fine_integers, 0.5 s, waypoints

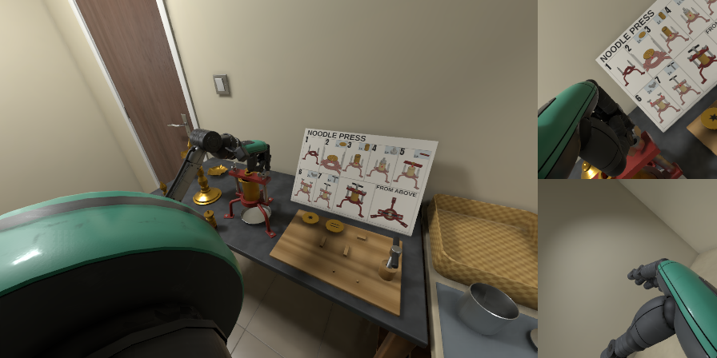R 386 -448 377, 71 70 11, 67 -71 21, 96, tips 15 -12 123, 21 106 124, 4 106 125, -13 107 122, -28 104 102. L 407 506 217, 33 2 -94, -94 -9 -33, 0, tips 21 -44 80, 17 -47 124, 6 -43 75, -10 -41 66, -22 -39 60. Base. Head 52 29. Camera 103 72 519, 49 69 -54, 78 -62 -8
38552,-44772,37669,-16313,-8791,-19952,9600,1493,-1201,12307,2112,10564,12424,394,10633,12532,-1255,10668,12163,-2814,10436,10223,40750,50587,21697,-21299,19373,-3363,0,2094,-4403,8022,1724,-4743,12441,624,-4326,7471,-987,-4050,6603,-2223,-3859,5974,0,0,0,9009,5024

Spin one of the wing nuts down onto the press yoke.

38545,-44864,37634,-16304,-8784,-19955,9600,1492,-1200,12307,2112,10562,12425,393,10631,12533,-1256,10666,12164,-2814,10434,10224,36849,50255,21651,-21296,19370,-3381,0,2119,-4447,7987,1638,-5074,12480,604,-4279,7504,-985,-4051,6594,-2261,-3854,6000,5,-22,-5,9002,5025
